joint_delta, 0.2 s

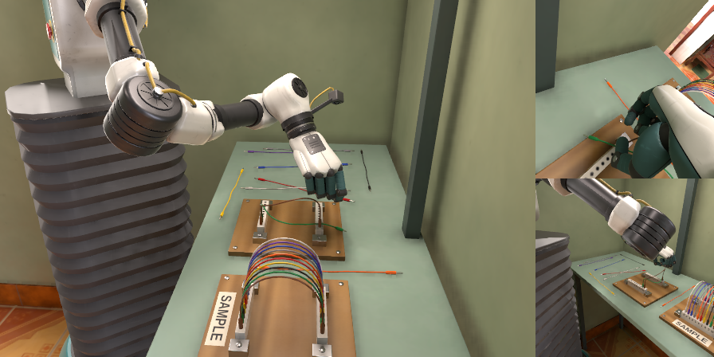R joints -25 60 121 16 -96 127, 307 -514 85, 16 -3 -99, -11 -99 1, 8, tips 17 31 107, 18 64 108, 6 44 74, -10 40 66, -21 39 59. Torso joints 366. Base. Camera -186 -1141 513, 44 78 -44, 87 -49 -1

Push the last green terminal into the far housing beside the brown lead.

R598429411453459363501t500500500i500500500m500500500r500500500l500500499 B500500500
